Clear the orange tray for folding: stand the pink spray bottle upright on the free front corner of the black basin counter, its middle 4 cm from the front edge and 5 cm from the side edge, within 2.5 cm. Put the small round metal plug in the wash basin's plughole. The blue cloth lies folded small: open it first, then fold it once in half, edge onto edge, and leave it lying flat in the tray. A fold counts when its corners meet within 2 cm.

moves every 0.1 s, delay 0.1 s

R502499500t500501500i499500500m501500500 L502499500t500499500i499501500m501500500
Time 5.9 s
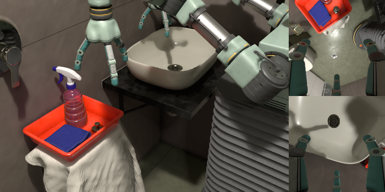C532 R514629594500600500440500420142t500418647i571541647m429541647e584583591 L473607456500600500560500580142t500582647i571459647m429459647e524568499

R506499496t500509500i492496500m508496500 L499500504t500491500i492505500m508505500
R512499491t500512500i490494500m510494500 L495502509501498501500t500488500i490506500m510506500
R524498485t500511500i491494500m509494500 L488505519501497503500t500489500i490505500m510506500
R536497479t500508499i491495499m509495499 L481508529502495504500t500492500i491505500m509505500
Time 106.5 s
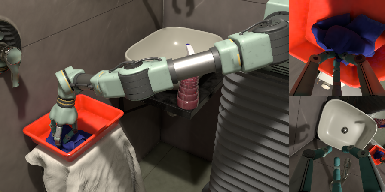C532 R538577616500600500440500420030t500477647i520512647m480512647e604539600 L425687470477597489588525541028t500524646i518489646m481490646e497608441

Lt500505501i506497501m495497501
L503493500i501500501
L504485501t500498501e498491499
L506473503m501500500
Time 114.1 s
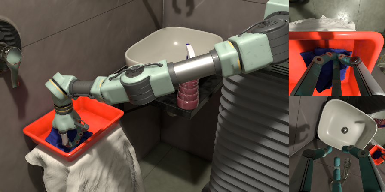C532 R538577616500600500440500420030t500477647i520512647m480512647e604539600 L434690469500600500492500400000t500504646i506496646m496496647e498613444

hold
L502495500t500473480i467519468m534522465
L502492500t500491491i484509485m516511484
L502492501t500513499i507496498m492497497
L502494501t500518500i516491500m482491499
L502496502t500518502
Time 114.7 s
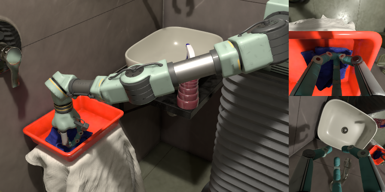C532 R538577616500600500440500420030t500477647i520512647m480512647e604539600 L434688469500600500492500400002t500510644i508496644m493496644e498612443

L502497503
L501498503i505497501m495497501
L501498503
L501497503
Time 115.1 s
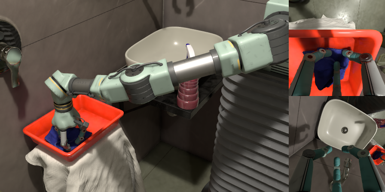C532 R538577616500600500440500420030t500477647i520512647m480512647e604539600 L434688470500600500492500400034t500525647i521488646m479487646e498612445

L502497503
L502497503
L502498502
L502500502
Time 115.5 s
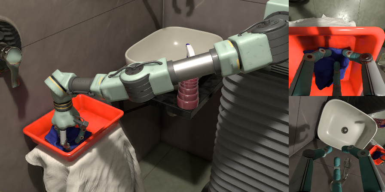C532 R538577616500600500440500420030t500477647i520512647m480512647e604539600 L433688471500600500492500400034t500525647i522488646m478487646e498612446

L502501501
L502504501
L503505500
L503503500
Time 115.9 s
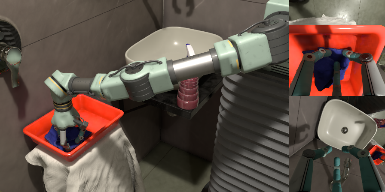C532 R538577616500600500440500420030t500477647i520512647m480512647e604539600 L433690471500600500492500400034t500525647i522488646m478487646e498613449

hold
hold
Lm499500501
hold
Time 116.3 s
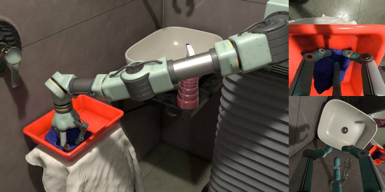C532 R538577616500600500440500420030t500477647i520512647m480512647e604539600 L433690471500600500492500400034t500525647i522488646m479487646e498613449

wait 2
Li501499501m499499501
hold
Lm498499501
hold
Lm498499500
hold
Lt500499500i499500500m499500500
L503499500t500495500i495503500m504502500
L503500500
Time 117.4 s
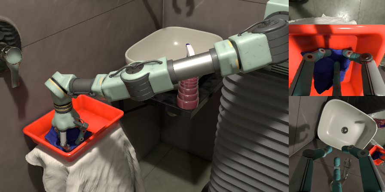C532 R538577616500600500440500420030t500477647i520512647m480512647e604539600 L433690471500600500492500400034t500525647i522487647m478488646e498613449

L502496501t500495500i495503500
L501489502500500501500t500495500i495503500m504502500
L500481503500500502500t500495500i495503500m504502500
L499475504t500495500i495503500m504502500
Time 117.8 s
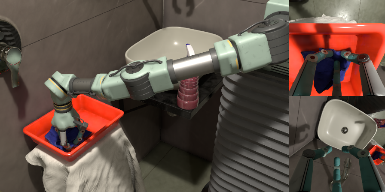C532 R538577616500600500440500420030t500477647i520512647m480512647e604539600 L433689472500600500492500400021t500518647i516491647m483490646e498612448

L499473503500500502500t500495500i495503500m504502500
L499475504500500502500t500495500i495503500m504502500e497487498
L500481503t500495500i495503499m504503500
L501489502t500495500i495503499m504503500
